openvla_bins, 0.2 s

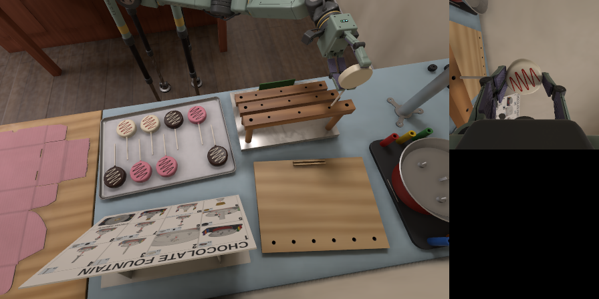R 299 -178 508, 15 91 -38, 1 -39 -92, 66. Base. Camera 694, -4 -40 -92

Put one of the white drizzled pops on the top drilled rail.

127 128 131 128 128 128 133 128 128 128
